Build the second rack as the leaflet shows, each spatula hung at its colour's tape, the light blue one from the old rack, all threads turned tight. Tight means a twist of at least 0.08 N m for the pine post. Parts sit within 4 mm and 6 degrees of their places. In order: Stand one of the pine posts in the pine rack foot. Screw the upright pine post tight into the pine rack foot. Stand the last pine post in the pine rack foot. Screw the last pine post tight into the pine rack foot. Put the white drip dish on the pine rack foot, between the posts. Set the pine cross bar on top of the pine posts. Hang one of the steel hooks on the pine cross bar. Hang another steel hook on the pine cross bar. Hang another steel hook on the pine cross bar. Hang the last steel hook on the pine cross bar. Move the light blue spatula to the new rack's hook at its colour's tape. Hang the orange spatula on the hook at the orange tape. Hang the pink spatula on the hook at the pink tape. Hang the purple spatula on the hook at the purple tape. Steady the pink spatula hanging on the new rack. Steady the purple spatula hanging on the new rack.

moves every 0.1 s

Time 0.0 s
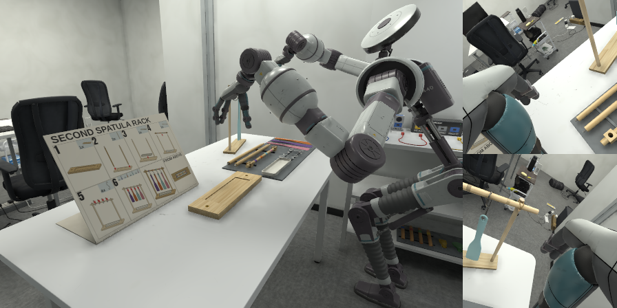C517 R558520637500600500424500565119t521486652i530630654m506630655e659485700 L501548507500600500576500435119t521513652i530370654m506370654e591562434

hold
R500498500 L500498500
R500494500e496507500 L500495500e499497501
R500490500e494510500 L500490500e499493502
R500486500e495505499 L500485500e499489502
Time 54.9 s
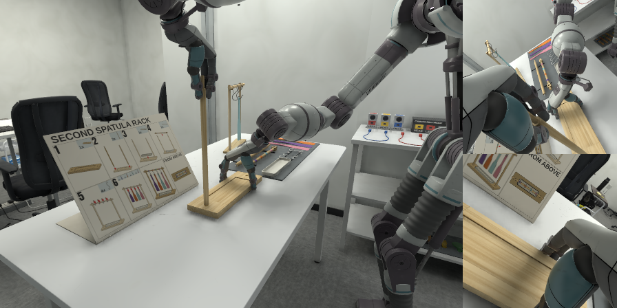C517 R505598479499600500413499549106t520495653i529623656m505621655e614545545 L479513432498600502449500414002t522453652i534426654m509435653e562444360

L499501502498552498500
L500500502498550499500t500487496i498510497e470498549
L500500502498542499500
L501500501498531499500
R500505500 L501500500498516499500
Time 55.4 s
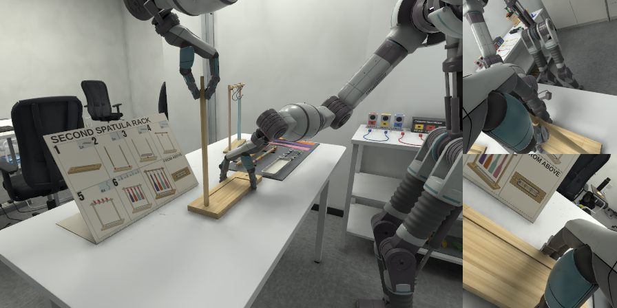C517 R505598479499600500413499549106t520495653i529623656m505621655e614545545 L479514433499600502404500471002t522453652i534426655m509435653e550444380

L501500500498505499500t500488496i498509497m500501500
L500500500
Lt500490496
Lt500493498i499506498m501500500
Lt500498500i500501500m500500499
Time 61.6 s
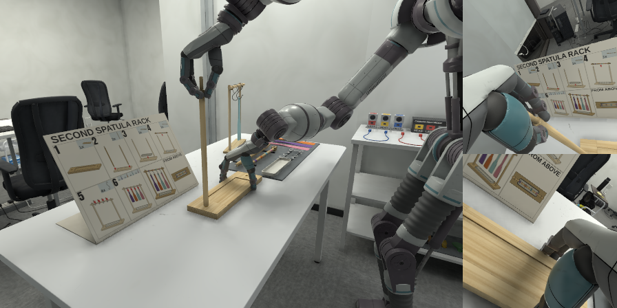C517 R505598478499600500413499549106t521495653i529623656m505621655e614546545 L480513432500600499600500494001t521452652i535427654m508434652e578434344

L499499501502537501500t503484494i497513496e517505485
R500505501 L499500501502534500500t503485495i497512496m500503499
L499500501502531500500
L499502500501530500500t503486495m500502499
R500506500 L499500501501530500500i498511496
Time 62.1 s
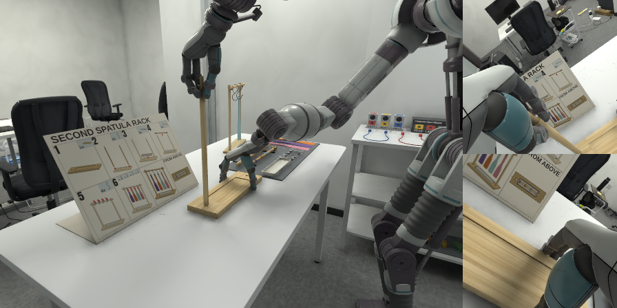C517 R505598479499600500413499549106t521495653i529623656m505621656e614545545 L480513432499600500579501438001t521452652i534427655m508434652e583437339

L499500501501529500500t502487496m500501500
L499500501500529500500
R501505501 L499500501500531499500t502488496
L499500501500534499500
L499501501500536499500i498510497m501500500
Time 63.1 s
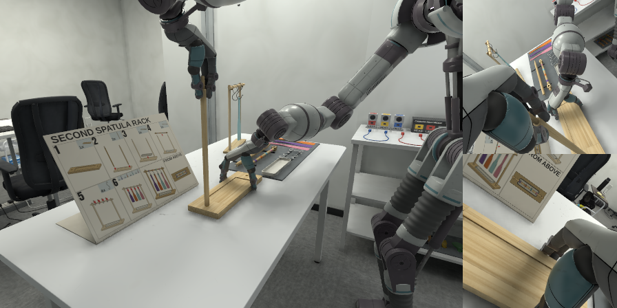C517 R505598478499600500413499549106t520495653i529623656m506621656e614545545 L479513432498600502449501414002t521453652i534427655m509433652e562445359

L499500501498552499500e466498551
L500500501498550500500i498509497
L500499501498542500500t502489497i498510497e479496538
L500500500497531499500t502487496i497511496m500501499
L500499500497516499500
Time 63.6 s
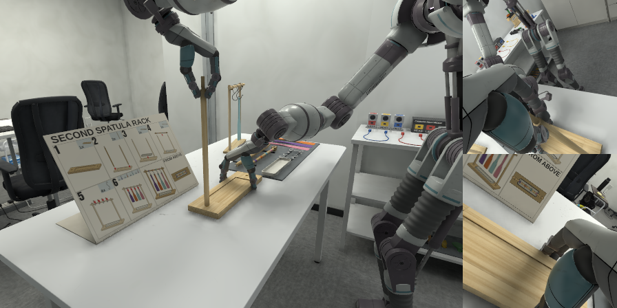C517 R505598479499600500413499549106t520495653i529623656m506621656e614545545 L479513433500600502404500471002t522453652i534427655m508433652e550444380

Li497512496m500502499
R500505500t502519502i501493502m500492500 Lt502488496m500501500
L500500499t501491498i498510497m500500501
Lt501495499i499506498m500499500
R500505501 Lt500499500i500501500m500500499
Lt500500499i500499500
Lm500499500
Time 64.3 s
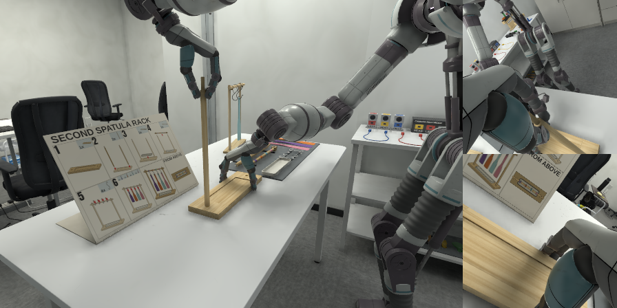C517 R505598479499600500413499549106t520495653i530623656m506621655e614545545 L479513432500600500404500472005t521455653i534426655m508433652e549444381

L500500500500496500500t500500499i500499499m500498500
L500500500500484500500
R500506500 L500500499500471500500t500503500i499496500m500495501e511501477
L500501498500459500500t500508500i499492500m500490501
R501505500 L500501498501451500500t501512500i500492500m501488502e527500455
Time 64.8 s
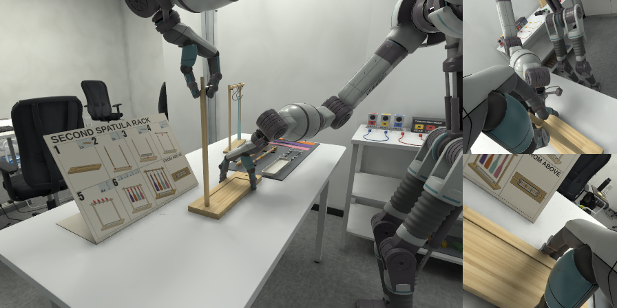C517 R505598479499600500413499549106t520495653i530623656m506621655e614545545 L479513433499600499422499437015t521459653i533421655m508427652e553444372

L501500498501448500500i500496500m501491502
Rt503519502i499493502m499493500 L501499498501448500500t500504501e537498450
L501500499502449500500i500501500m500498501
L501500500502451501500e537495459
L500499500501456501500t500499500m500499500
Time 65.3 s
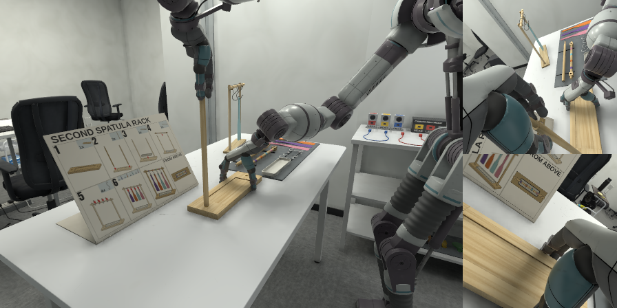C517 R505598478499600500413499548106t522496653i530624655m505621655e614546545 L480513432500600499505499400029t521467653i533417655m509418655e571443349

L500500501501461501500
L500502501501464501500e523493480
L500501501501467501500
R500506501 L500500501501470501500
Rt500517502i500491502m500491500 L500501500501470501500
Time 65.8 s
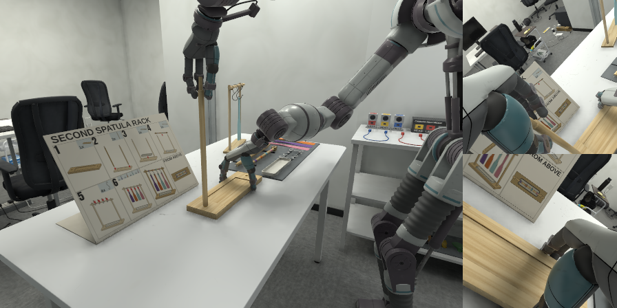C517 R505598478499600500413499549106t522496653i529624655m505621655e614545545 L480513432500600500565500424029t522467653i534417655m509417655e581439340

R500505501 L500501500500470500500
L500501500500470500500
R500506501 L499501501499470500500
L499500501499468501500
Rt499518502i501492502m500492501 L499500501499466501500
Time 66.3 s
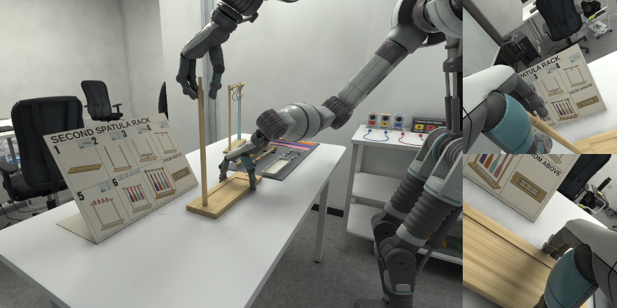C517 R505598478499600500413499549106t522496653i529623656m505621655e614545544 L480513432500600501596500471029t522467653i534417655m509417655e582437340

L499501501499464500500e485492514
L499501501499460500500
L498500501499455500500e471488530
L498502501498451499500
L498501501498449499500e463489543
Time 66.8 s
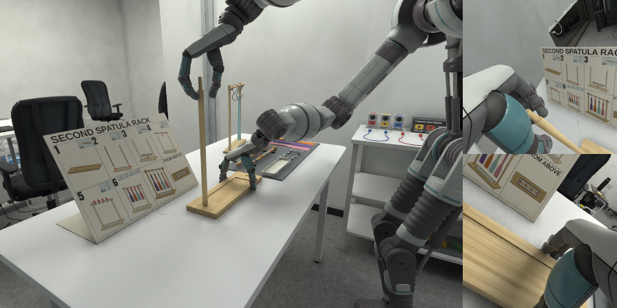C517 R505598478499600500413499549106t522496653i530624655m505621655e614545544 L480513432500600502588499547029t522467653i534417655m509417655e570433352

Rt498517502 L498501501498448499500
L498500500498448499500e466495547
R500505501 L498500501498452499500
L498500501498460498500
L499501501498472498500
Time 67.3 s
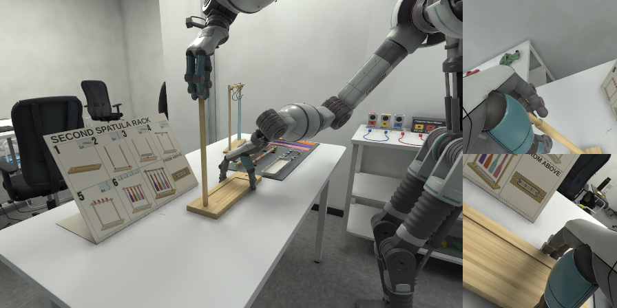C517 R505598479499600500413499549106t521496653i530623656m505621655e614546544 L480513433499600502519499598029t522467653i534417655m509417655e555432372

L500501500498487499500
hold
hold
hold
Lt500496500i500503500m500503500
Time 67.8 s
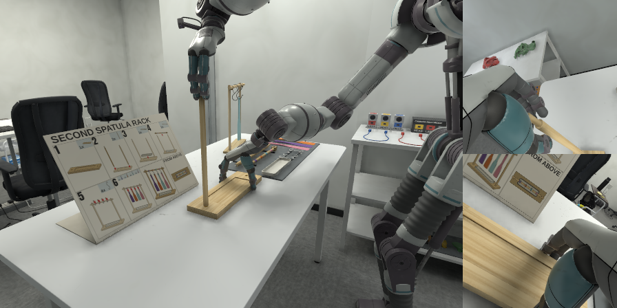C517 R505598479499600500413499549106t521496653i530623656m505621655e614546545 L480513433499600500507500600029t522467653i534417655m509417655e553433375

R501506500 Lt500495500i500505500m500505500
Lt500495500i500505500m500505500
L499501500500501500500t500495500i500505500m500505500
Lt500495500i500505500m500505500
Lt500495500i500505500m500505500
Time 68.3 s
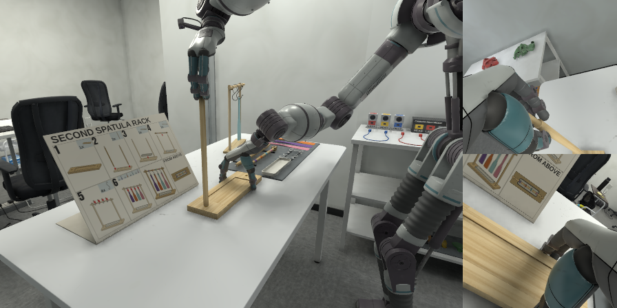C517 R505598478499600500413499549106t520496653i530623656m505621655e614546544 L480513433499600500508500600014t522460653i534425655m509425655e553433375

L499500500500501500500t500495500i500505500m500505500e501496500
Lt500499500i500501500m500501500
Lt501490497i499505498m500504498
L500501499500503499500t502481493i498509496m499507496
L499501499500513500500t501485495i499507497m499505497
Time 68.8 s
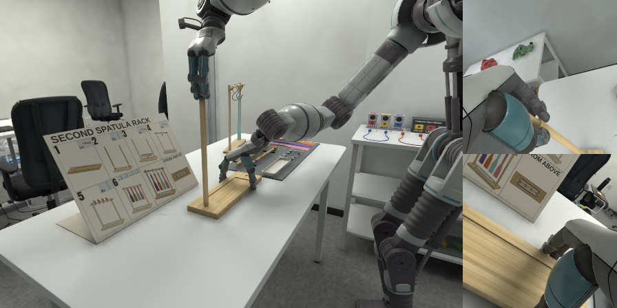C517 R505598478499600500413499549106t520496653i530623656m505621655e614545544 L480513433500600500511500599005t522455653i534428654m509431653e553432375

L499500499500525500500t501488496m500502499
L501500499501538500500t502487495i498508497e520496469
R501505501t501518502 L501500498501547500500t502485495i498509497m500503499
L501500498501550501500t502484494e532502456
L500500498501551501500t502483494i498511496m500505498
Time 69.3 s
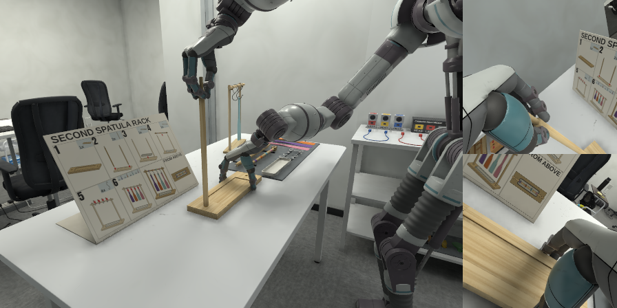C517 R505598478499600500413499549106t521496653i530623656m505621655e614546544 L480513433500600499573500569004t522454652i534428654m509432652e564431359

L500500499502551501500e537510456
R501506500 L500500499502550501500
L501500499502547501500e531510469
L500500500502542500500
L499500500502538500500
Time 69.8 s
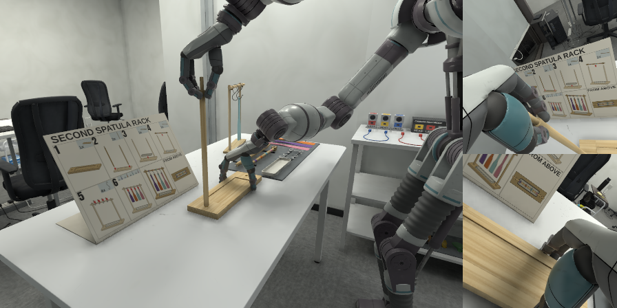C517 R505598478499600500413499549106t521496653i530623656m505621655e614545544 L480513432500600499599500488003t522454652i534428654m509432652e580436342

L499500500502535500500
L499500500501532500500
L499500501501531500500e502502498
L499500501501530500500t502485495m499504499
L499500501501530500500e496511502
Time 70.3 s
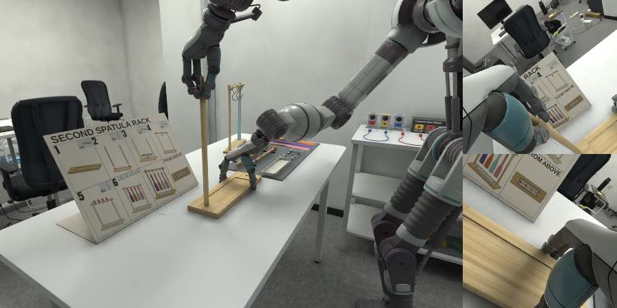C517 R505598478499600500413499549106t520496653i530624656m505621655e614545544 L480513432500600499575500434003t522454652i534428654m509432653e583439339

R500505501 L499500501501530500500e494519503
L499500500501532500500
L499500500500535500500i498510497m500502499
L499499501500537500500t502485495
L499500501500540499500t502486495
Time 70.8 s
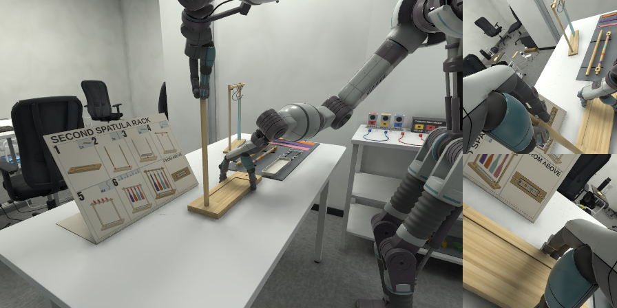C517 R505598478499600500413499549106t520496653i530623656m505621655e614545545 L480513431499600500522501402003t521454652i534428654m508433653e576446344

L498500501500545499500t502487496
Rt502518502i499492502m501491500 L498500501499549500500i498509497e463502541
L498500501499550500500m500502499
L498499501498551500500t502487496e463499549
L499501501498551499500t502488496m500501499e466493551
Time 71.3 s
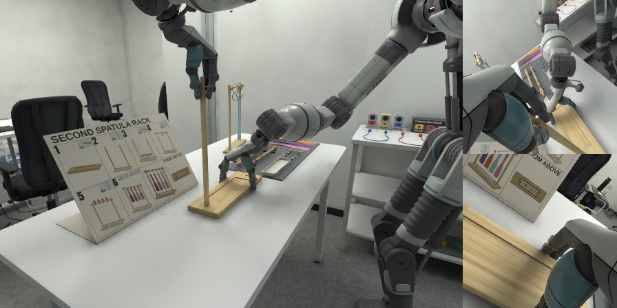C517 R505598479499600500413499549106t521495653i530623656m506621655e614545545 L479513432498600502438501422003t521454653i534429654m508433653e558449365

L499500501498544499500
L499499501497535500500t502488496i498508497m501500500
R501505500 L500500500497521500500e490495520
L500499499498508500500
L500500498498502500500
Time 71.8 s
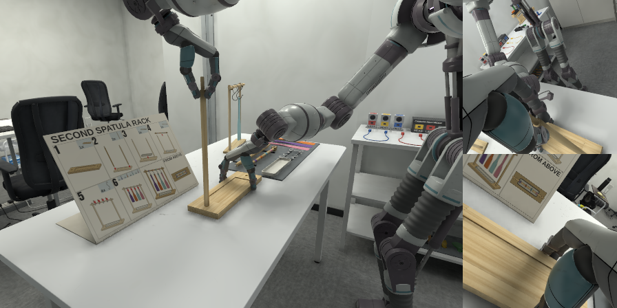C517 R505598479499600500413499549106t521495653i530623656m506621655e614545545 L479513432500600502407500464004t521454653i534428654m509432653e550446379

Lt502492498i499507498m500500501
L499499500t501494498i499506498m500499500
Lt500497499i499502499
Rt503518502m499493501 Lt500499500i499500500m500500499
L500499500500499500500t500500499i500499500m500499500
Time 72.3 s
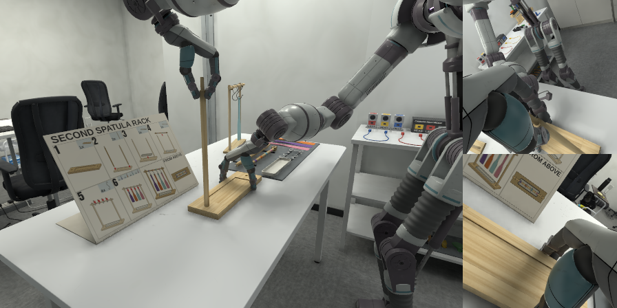C517 R505598478499600500413499548106t521495653i530623656m506621655e614545545 L479513432500600500407500464005t521455653i534427655m509432653e550446379

R501506501 L500499500500498500500t500501500
L500500499500489500500i500499499m500498500
R501505501 L500501499500477500500t500501500i500498500m500497500
L500501498500464500500t500505500i500494500m500491501e517501469
L500501498500455500500t501510500i500491500m500488501
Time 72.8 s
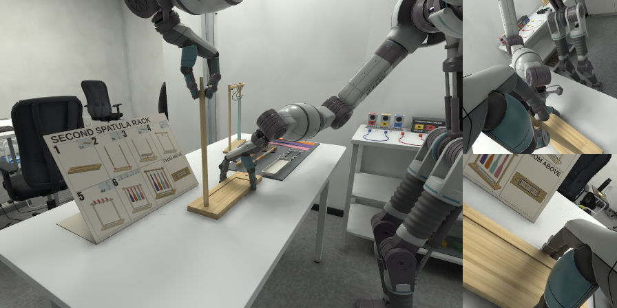C517 R505598478499600500412499548106t522495653i529623656m505621655e614545545 L479513432499600499423499436013t521459653i534424655m509427653e554447372

L501500498501450500500t501510500e531499453
L501500499501449500500t500505500
L501499499502449500500t500501500
R500506501t500518502m500492500 L501500500502450500500e538495458
L501501500501455501500t500499500
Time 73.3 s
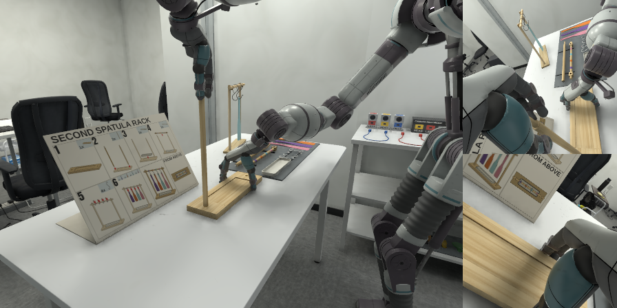C517 R505598478499600500413499549106t522495653i529624655m505621655e614545545 L480513432501600499505499400030t522467653i534417654m509418654e571445349

R500505501 L501500500501461501500
L500500500501464501500
L499501500501466501500e518492485
L500501501501468501500
L500500501501470501500
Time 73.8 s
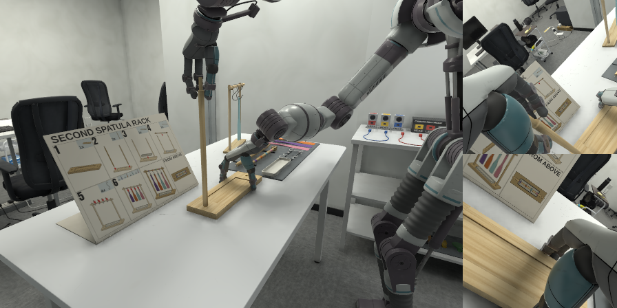C517 R505598478499600500413499549106t522495653i529624655m505621655e614545544 L480513432500600500566500425029t522467653i534417654m509418654e582442340

Rt499518502 L500501501500470501500
L500501500499469500500
L500502500499469500500
R501506501 L499500500500469501500
L499500500500466501500
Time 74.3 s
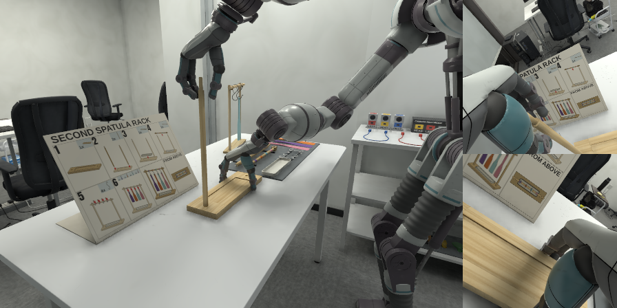C517 R505598478499600500413499549106t522495653i529624655m505621655e614545544 L480513432500600501596500472029t522467653i534417654m509418654e582440339

L499501501499462500500
L498502501498458499500e475492523
L498501501498453499500
R500505501t498518502i501492502m501492500 L498500502498450500500e465489537
L498501501498449500500
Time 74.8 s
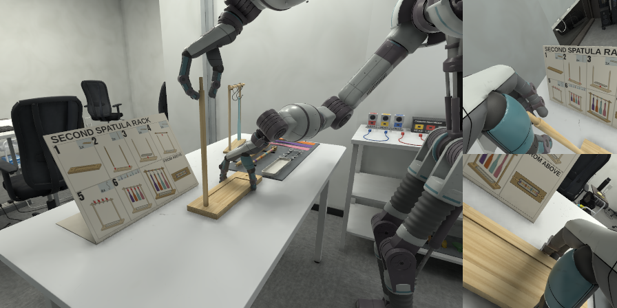C517 R505598478499600500413499549106t521495653i529624655m505621655e614546544 L480513433500600502586499551029t522467653i534417654m509418654e569437352

R500506501 L498500501498449499500e464494545
L498500501498449499500
R501505500 L498500501498454499500e472500541
L499501500498462498500e479499534
L499500500498474498500e486496525
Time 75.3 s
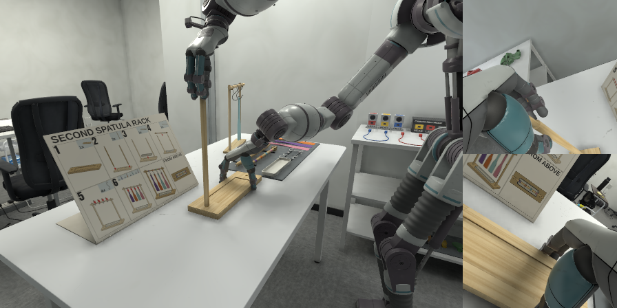C517 R505598479499600500413499549106t520495653i530623656m506621655e614546544 L479513433499600501518499598029t522467653i534417654m509418654e555436372

Rt501518502 L500501500499488499500
hold
R501506500
hold
hold
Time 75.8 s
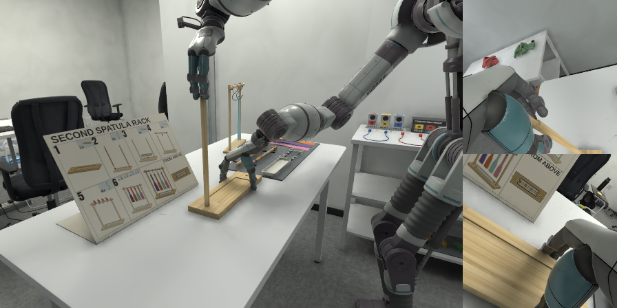C517 R505598478499600500413499549106t520495653i530623656m506621655e614546544 L480513433499600501507499600029t522467653i534417654m509418654e553436374

Lt500499500i500501500
Lt500496500i500504500m500504500
Rt502519502i499492502m499492501 Lt500496500
L499501500500501500500t500496500i500504500m500504500
Lt500496500i500504500m500504500
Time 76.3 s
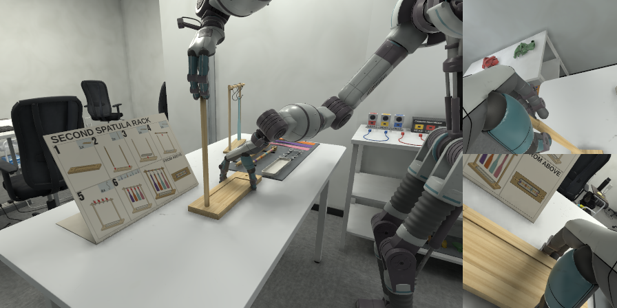C517 R505598478499600500413499549106t520495653i530623656m506621655e614546544 L480513433499600501508500600021t522463653i534421654m509422654e553436374

Li500504500m500504500
L499500500500501500500t499497500i500504500m500504500
Lt499497500i500504500m500504500
Lt500496500i500504500m500504500
R500505501 L499501499500503500500t500496500i500504500m500504500
